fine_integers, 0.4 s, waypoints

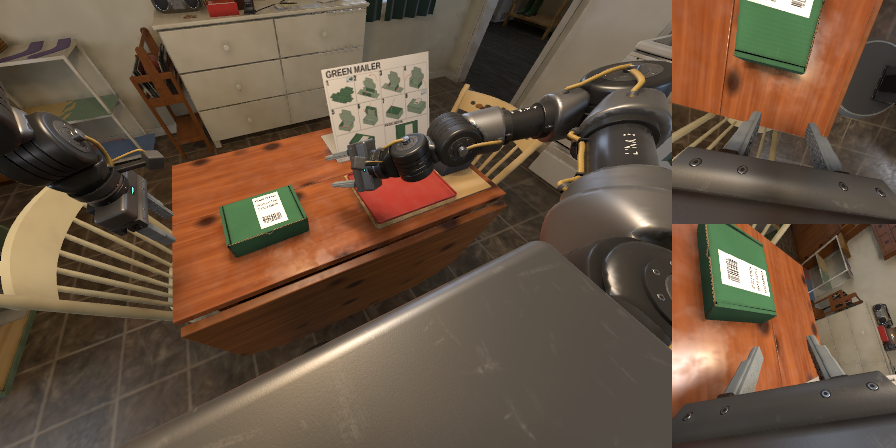R 532 -211 918, 67 54 -51, 60 0 80, 60. L 509 186 931, 7 -14 -99, -100 -2 -7, 60. Base. Head -24 55. Camera 116 -30 1316, 53 -24 -81, -41 -91 0
53225,-21066,91782,15090,20311,13988,5961,50915,18594,93089,21970,-21672,2300,5959,0,0,0,-4211,9519

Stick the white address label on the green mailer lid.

done
